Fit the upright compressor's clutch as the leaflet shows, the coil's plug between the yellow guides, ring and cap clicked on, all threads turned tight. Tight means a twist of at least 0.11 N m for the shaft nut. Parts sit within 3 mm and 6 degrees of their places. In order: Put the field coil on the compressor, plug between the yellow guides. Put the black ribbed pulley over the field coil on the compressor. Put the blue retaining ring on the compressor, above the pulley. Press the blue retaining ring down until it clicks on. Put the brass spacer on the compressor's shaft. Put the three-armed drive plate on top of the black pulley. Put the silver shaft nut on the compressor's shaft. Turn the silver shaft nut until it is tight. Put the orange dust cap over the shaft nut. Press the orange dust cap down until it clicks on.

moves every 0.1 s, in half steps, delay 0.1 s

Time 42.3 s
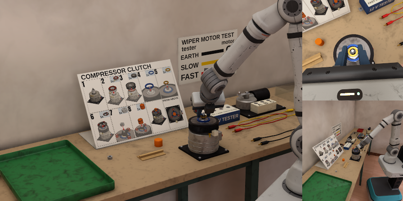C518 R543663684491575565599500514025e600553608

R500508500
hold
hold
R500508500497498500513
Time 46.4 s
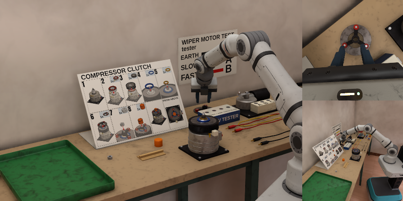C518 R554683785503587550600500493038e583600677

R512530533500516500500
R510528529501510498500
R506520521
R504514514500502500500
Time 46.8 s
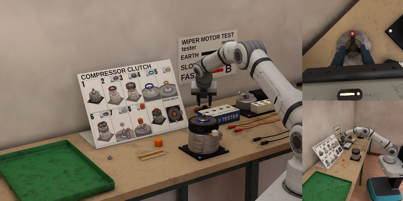C518 R556690792508587549599500484038e582609681

R501510506
R500504503
R500502500
hold
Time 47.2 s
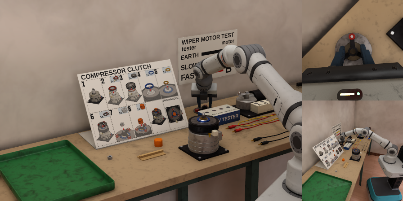C518 R556691793508587549599500483038e582610682

hold
hold
R500498500500500500462
hold
hold
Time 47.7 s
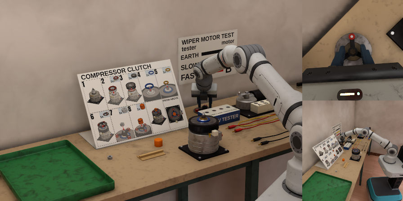C518 R556691793508587549599500483028e582610682

R500500500
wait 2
R500498500
R500492500
R500478500
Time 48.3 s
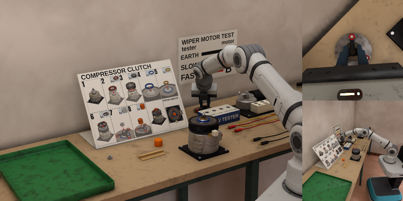C518 R556691793509587549599500483021e582610682

R500458500
R499438492502498501500
R495422478502494501500
R493416455500490500500
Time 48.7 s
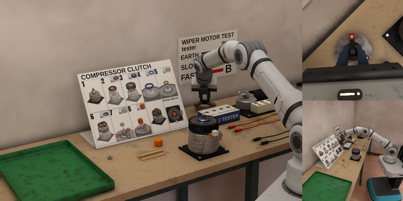C518 R556680791507587549599500485021e583603679

R489416431500486500500
R487424409500480500500
R485434389500478500500
R484444378498476499500
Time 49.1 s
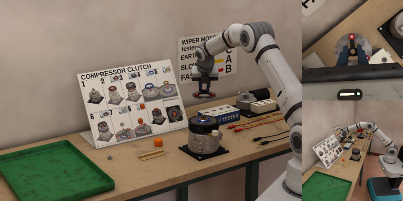C518 R553665773501586550600500498021e586583664

R484450372498476499500
R485454371500476500500
R485458371500476500500
R484462369500476500500
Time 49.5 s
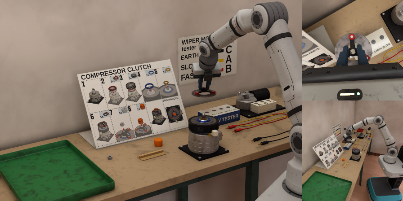C518 R549655743492586550598500517021e592566643

R485466368497476500500
R485470365497476500500
R483472367500476500500
R483478367500476500500
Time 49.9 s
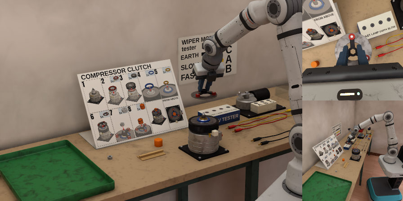C518 R546649716483586548594500534021e599556622

R485484365498476499500
R485494374497476500500
R485506386499478502500
R490514411500484500500
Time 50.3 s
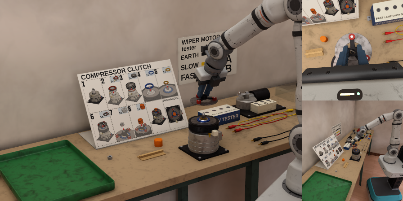C518 R543649693476587544588500547021e608552606

R494516438500488500500
R495514465
R497510485
hold
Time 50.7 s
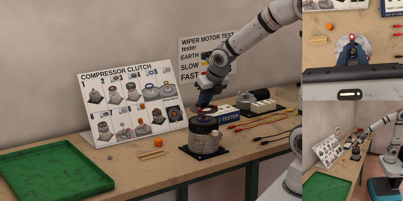C518 R542652684474587543586500552021e611552602

R500500500
R502498501500498500500
hold
R500498500500500500500
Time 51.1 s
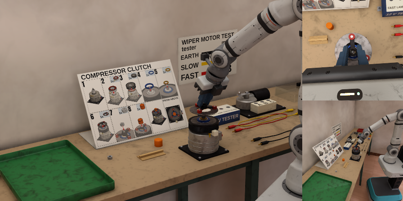C518 R543652684474587543585500553021e611552602

R500500497
R500504497500502500500
R500510497
R500518497498502499500
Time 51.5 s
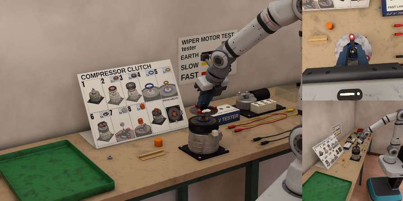C518 R542654684474587543586500552021e610552603

R501524498
R501526498
R500522500
R500520500
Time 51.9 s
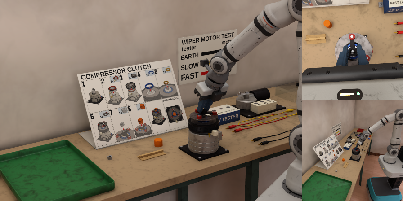C518 R542659684475587542586500551021e608552605

R500516500
R501510498
R501504498
hold
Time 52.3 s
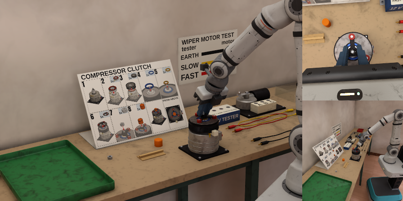C518 R542661684475587542586500551021e606552607

hold
hold
hold
R500502500
hold
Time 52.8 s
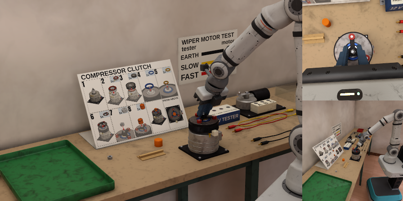C518 R542661684475587543586500551021e606552607

hold
R500504500500500500512
R500502500
hold
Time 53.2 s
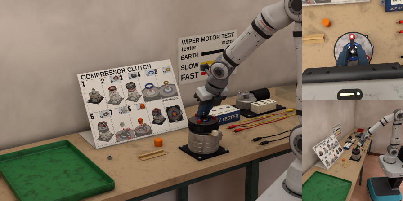C518 R542662684475587543586500551033e606552607

hold
hold
R500498500
R501496498
R503486497
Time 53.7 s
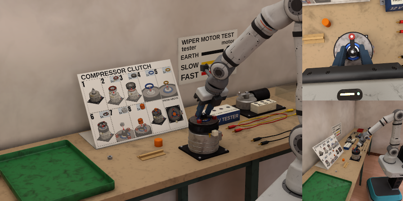C518 R542662684475587543586500551033e606552607

R504476493
R496462489499502502500
R483456486
R456458487492504501500
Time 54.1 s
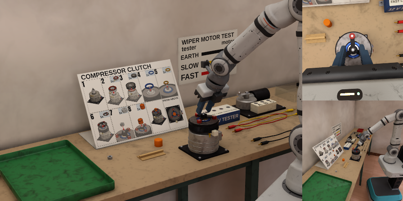C518 R541655682475587542586501550033e610552603

R428470487487506500500
R398492485481510497500
R379510483478512498500
R369526482475516495500
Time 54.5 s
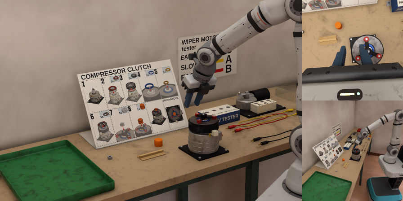C518 R522652679478592533590505544033e599554610

R369538482477518494500
R372546482478518492500
R375552482478520492500
R376556483479522493500
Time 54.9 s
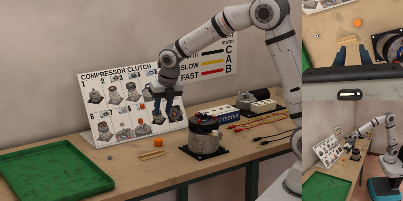C518 R499659676486597521594506532033e574564621

R378562484481522492500
R382566485482524493500
R387572486482524493500
R401574485484524494500
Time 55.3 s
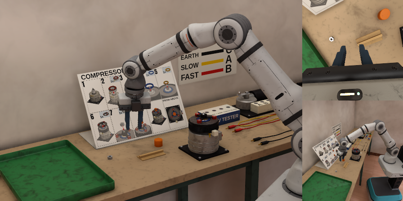C518 R470674673496600508599503513033e550583629

R418574486487520494500
R444562490491516495500
R465548495494510498500
R484526497497506500500
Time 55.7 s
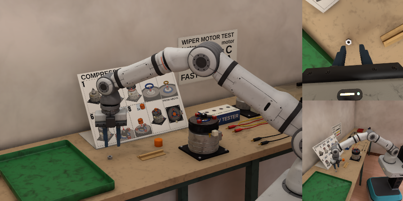C518 R457687670501600500600499501033e537601633

R496510499
R500502500
hold
hold
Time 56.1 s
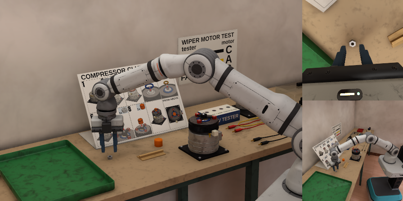C518 R456689670500600500600500500033e536602633

hold
hold
R500508500500496500500
R500516500500492500500
R500526500500490500500
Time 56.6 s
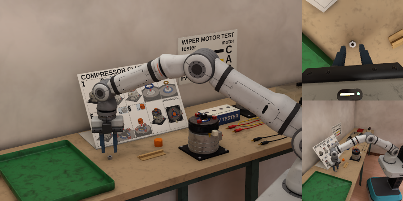C518 R456690670500600500600500502033e536603633

R500528500500490500500
R502526501
R503520500
R501512498
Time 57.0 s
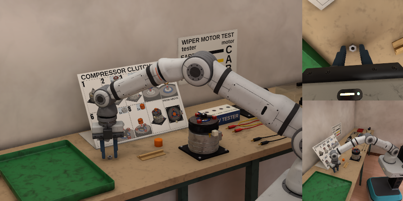C518 R457696670500600500600500507033e535605634

R500506500
hold
R500502500
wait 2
R500502500500500500468
hold
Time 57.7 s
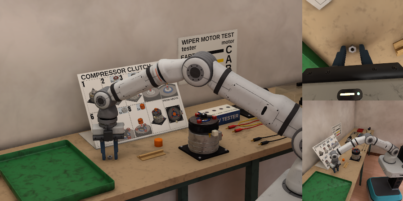C518 R456696670500600500600500507032e535605634

hold
hold
hold
hold
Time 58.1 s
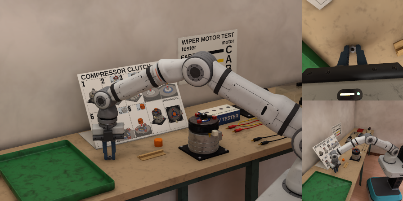C518 R456696670500600500600500507016e535605634

R502500501
R502494501
R506480502
R514462501
R532446506
R554432511
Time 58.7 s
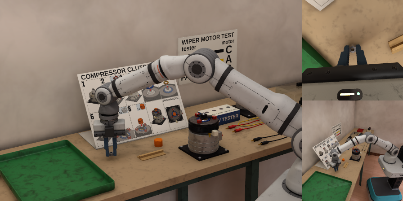C518 R460690671500600500600500507016e538600633

R575422513500502500500
R593418513
R605420514498502499500
R611424517498502499500
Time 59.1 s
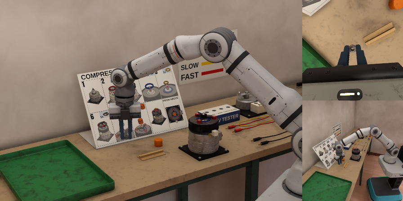C518 R478674674499600500600501506016e553581632

R615432518
R618438517501502498500
R622444518500504497500
R624452520
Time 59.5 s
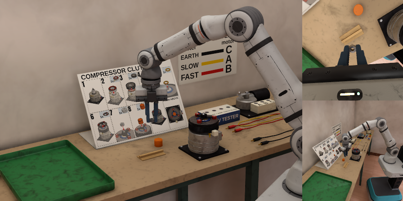C518 R502661677500600500600500504016e572567628

R628462521498502499500
R630472519
R625482518501502498500
R612494515501502498500
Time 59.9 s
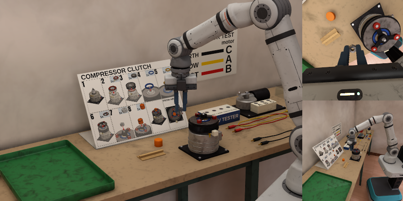C518 R529655681499600500600501502016e589558622

R589504512
R562508507
R535508505
R516506503
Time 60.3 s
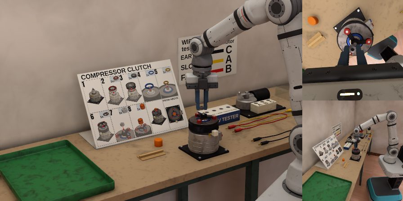C518 R543656682500600500600500502016e596556620

hold
hold
hold
R497502500
R498506499
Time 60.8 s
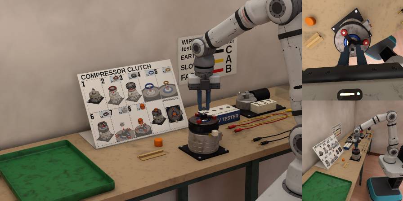C518 R543657682500600500600500502016e596556620

R498510499
R500512500
R500510500
R500508500
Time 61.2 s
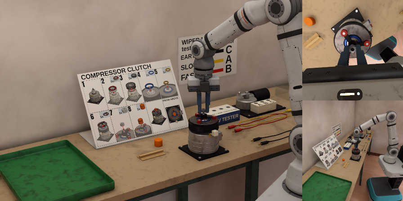C518 R543659682500600500600500502016e595556621

hold
hold
hold
R500500500500548500500
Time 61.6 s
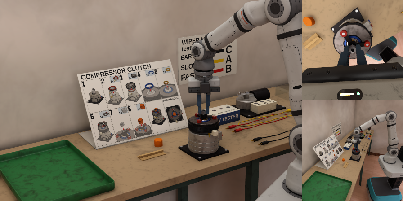C518 R543659682500600500600500502016e595556621

R500500500500594500500
R500500500500614500500
R500500500501614498500
R500500500500614497500
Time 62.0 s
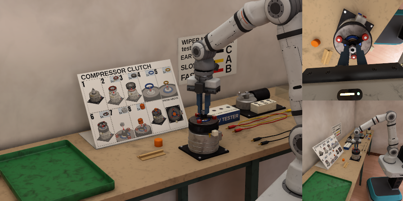C518 R543659682500600500576500435016e595556621

R500500500500614497500
R500500500500616497500
R500500500500616497500
R500500500498616499500
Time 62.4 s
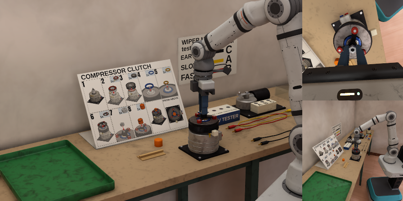C518 R543659682500600500493500400016e595556621

R501500498498614499500
R501500498498614499500
R501500498498616499500
R501500498500616497500
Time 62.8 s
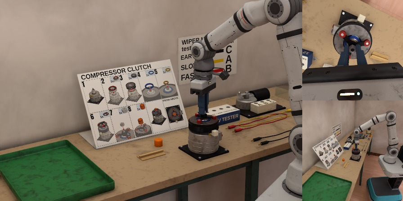C518 R543660682500600500429500430016e595556621

R501500498500616497500
R501500498498616499500
R500500497500616500500
R500500497501614498500
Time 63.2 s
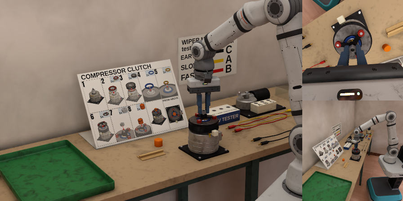C518 R543660683500600500401500516016e595557621

R500500497500614497500
R498500499498616499500
R498500499500616500500
R498500499501616498500
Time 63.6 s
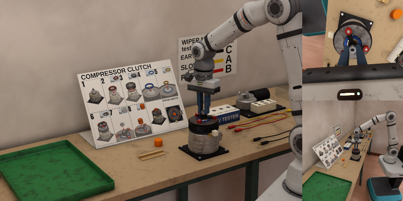C518 R543660682500600500445500583016e595557621

R498500499500616497500
R498500499500616500500
R498500499500616500500
R498500499500616500500
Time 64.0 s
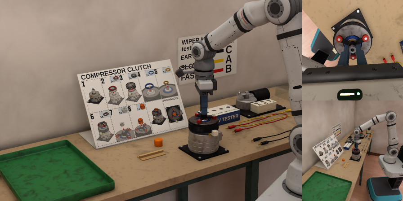C518 R543660682500600500524500597016e595557621

R498500499501608498500
R498500499501568498500
R500500500500526500500
hold
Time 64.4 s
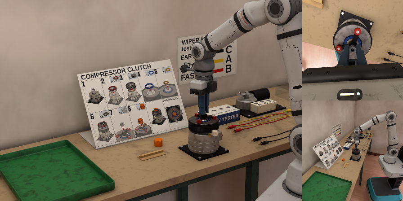C518 R543660682500600500561500579016e595556621

R500500500500500500500
R500500500500500500510
R500500500500500500508
hold
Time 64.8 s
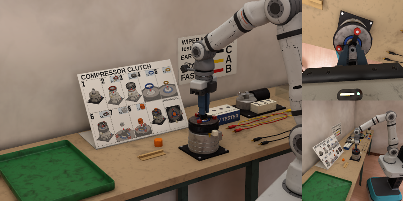C518 R543660682500600500561500579026e595556621

hold
R500498500500492500500
R499498502500452500500
R497498500502408501500
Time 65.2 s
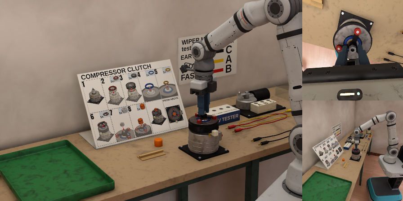C518 R543659682500600500542500591024e595557621

R498500499500384503500
R500500500499380502500
R502500501500378500500
R500500500500378500500
